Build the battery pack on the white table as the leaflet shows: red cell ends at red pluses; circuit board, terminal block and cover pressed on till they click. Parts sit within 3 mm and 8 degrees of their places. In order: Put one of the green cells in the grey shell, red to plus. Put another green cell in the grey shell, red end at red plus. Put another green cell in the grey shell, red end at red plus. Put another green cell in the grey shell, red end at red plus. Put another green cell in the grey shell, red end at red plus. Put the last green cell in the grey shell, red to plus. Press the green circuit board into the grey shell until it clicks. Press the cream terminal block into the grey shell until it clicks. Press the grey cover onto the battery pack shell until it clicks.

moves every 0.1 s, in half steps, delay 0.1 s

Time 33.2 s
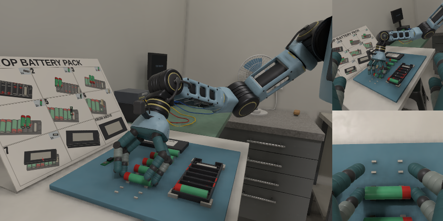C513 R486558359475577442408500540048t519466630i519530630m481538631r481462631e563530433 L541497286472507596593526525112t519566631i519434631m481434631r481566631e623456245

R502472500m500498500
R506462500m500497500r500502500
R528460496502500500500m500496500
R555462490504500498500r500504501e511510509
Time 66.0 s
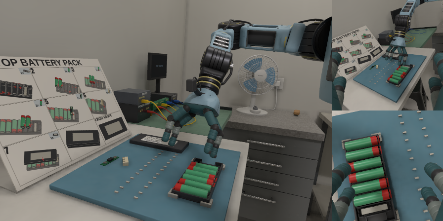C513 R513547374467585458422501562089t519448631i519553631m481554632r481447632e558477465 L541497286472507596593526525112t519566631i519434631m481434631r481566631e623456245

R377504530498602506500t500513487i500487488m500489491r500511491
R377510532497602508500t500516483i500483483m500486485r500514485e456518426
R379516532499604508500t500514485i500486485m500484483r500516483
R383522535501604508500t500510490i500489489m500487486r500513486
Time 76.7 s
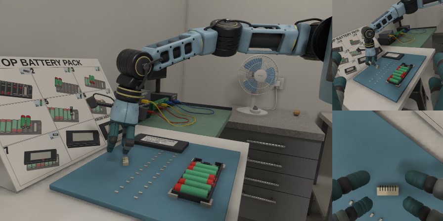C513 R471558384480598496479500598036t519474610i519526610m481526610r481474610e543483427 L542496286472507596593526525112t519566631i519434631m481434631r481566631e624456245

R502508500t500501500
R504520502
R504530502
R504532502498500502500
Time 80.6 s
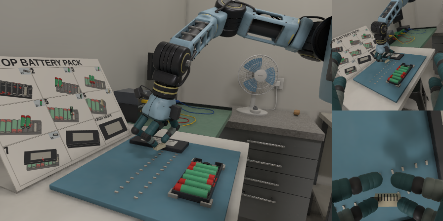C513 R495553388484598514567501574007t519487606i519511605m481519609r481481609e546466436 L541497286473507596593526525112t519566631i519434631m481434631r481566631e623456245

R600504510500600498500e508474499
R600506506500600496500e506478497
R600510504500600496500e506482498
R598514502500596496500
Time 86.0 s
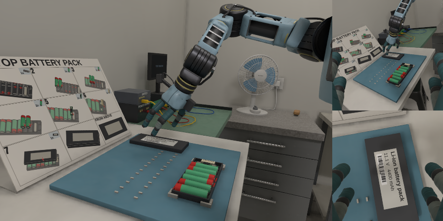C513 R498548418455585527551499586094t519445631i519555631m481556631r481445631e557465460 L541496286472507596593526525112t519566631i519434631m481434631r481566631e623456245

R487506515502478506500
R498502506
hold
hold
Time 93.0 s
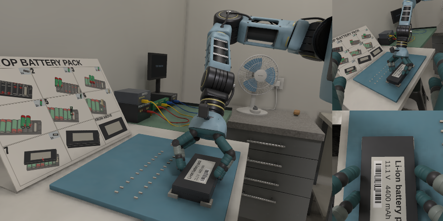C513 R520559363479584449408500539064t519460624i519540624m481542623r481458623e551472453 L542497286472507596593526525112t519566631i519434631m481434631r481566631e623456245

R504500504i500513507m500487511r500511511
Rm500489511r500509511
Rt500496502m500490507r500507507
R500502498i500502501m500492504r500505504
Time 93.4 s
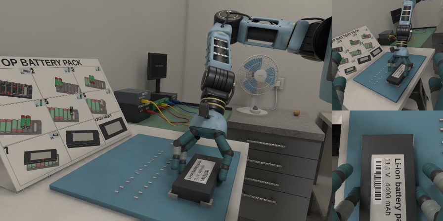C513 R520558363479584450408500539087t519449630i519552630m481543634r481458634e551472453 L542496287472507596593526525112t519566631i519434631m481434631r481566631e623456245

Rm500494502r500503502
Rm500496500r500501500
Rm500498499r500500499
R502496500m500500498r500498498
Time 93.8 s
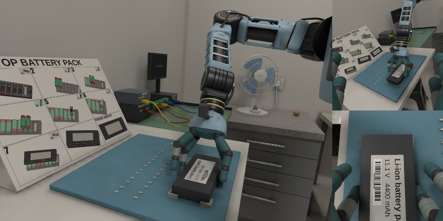C513 R520558363479584450408500539090t519447631i519553631m481543636r481456636e551472453 L541497286472507596593526525112t519566631i519434631m481434631r481566631e623456245

R502490500m500502497r500497497
R502480500m500504497r500495497
R504470502m500505497r500493497
R505458508t500487500i500513500m500519498r500481498
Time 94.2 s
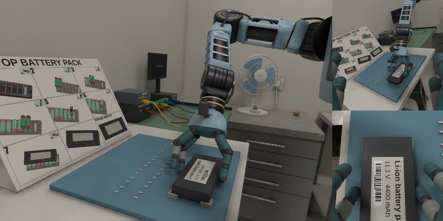C513 R520557363479584449408500539090t519447631i519553631m481546633r481453633e551471453 L541497286472507596593526525112t519566631i519434631m481434631r481566631e623456245

R509444517m500519499
R514430529e533458537
R520418544m500507499r500494499e548454554
R527410558t500499500e561456563
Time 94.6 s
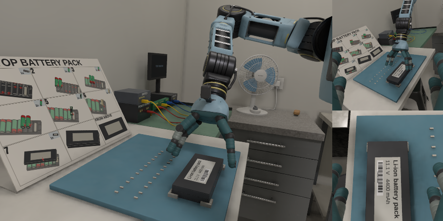C513 R521548366479583449408500539112t519434631i519566631m481565632r481435631e554467457 L541497286473507596593526525112t519566631i519434631m481434631r481566631e623456245

R531406567500500500500
R532410569
R531416567
R527428558
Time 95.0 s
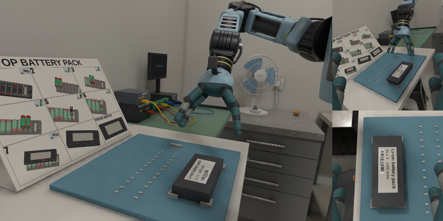C513 R526533376478583449408500540112t519434631i519566631m481566631r481434631e565460468 L542496286473507596593526525112t519566631i519434631m481434631r481566631e623456245

R522442548
R517460534
R510476519
hold
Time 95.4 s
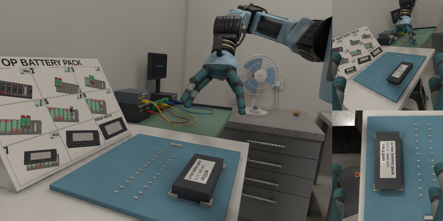C513 R529524383478583449408500539112t519434631i519566631m481566631r481434631e576460477 L542496286473507596593526525112t519566631i519434631m481434631r481566631e623456245

hold
hold
hold
hold
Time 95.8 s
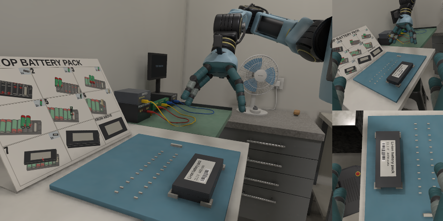C513 R529523384479583449408500539112t519434631i519566631m481566631r481434631e577461477 L541497286472507596593526525112t519566631i519434631m481434631r481566631e623456245

hold
hold
hold
hold
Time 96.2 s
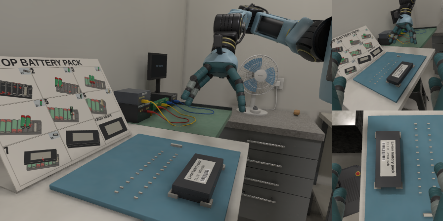C513 R529523384479583449408500539112t519434631i519566631m481566631r481434631e577461477 L541496286472507596593526525112t519566631i519434631m481434631r481566631e623456245

hold
hold
hold
hold
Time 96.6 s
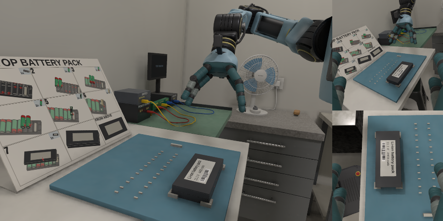C513 R529523384479583449408500539112t519434631i519566631m481566631r481434631e577461477 L541496286472507596593526525112t519566631i519434631m481434631r481566631e623456245

done
